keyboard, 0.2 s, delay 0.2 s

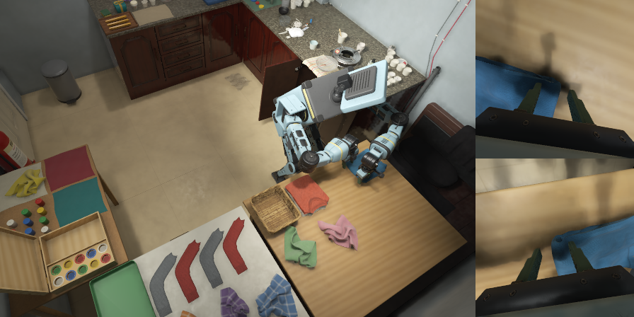R 725 1571 1041, 23 97 -10, 82 -14 56, 53. L 796 1571 933, 18 98 0, -82 15 -55, 52. Base. Camera 2361, 2 83 56, 100 -3 0

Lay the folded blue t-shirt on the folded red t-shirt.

R> f2 L> d1 f3
